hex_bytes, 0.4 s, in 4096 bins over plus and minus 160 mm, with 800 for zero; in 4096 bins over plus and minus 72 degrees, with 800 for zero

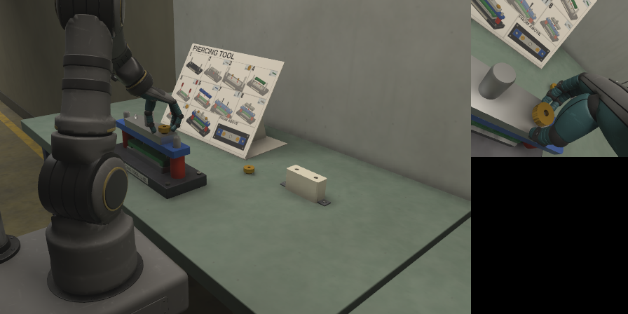R -171 357 994, 0 100 0, 90 0 44, 34, tips 12 16 105, 20 63 105, 5 63 105. Base. Camera 500, 1 40 92, 100 -2 0

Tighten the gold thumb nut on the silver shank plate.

80F8117FB7FF7FD80AB2C7FF8558007FD7DC8028007D57F9800800800
